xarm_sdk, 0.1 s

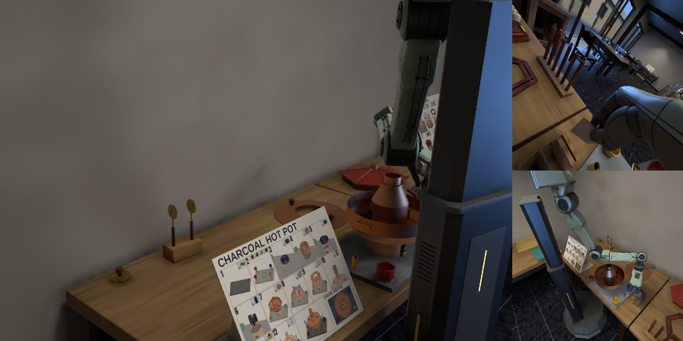R 373 -415 169, -5 -5 -100, -77 -64 7, 0, tips 19 48 148, 30 64 150, 8 64 150, -14 51 67. Base. Camera -879 1102 872, 79 -52 -34, -54 -84 2
arm.set_servo_cartesian([372.7, -415.4, 169.4, 176.0, 0.0, -50.4])
arm.set_gripper_position(0)
arm.move_thumb(19.4, 48.0, 148.3)
arm.move_index(29.8, 64.3, 149.7)
arm.move_middle(8.0, 64.0, 149.5)
arm.move_ring(-13.5, 51.1, 67.1)
base.move(0.0, 0.0, 0.0)

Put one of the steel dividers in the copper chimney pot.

arm.set_servo_cartesian([368.7, -410.4, 201.0, 175.4, 0.1, -37.6])
arm.move_thumb(22.5, 73.0, 138.2)
arm.move_index(27.4, 51.5, 144.3)
arm.move_middle(7.0, 52.1, 143.3)
arm.move_ring(-13.5, 51.2, 67.0)
base.move(-0.1, 0.0, 0.0)
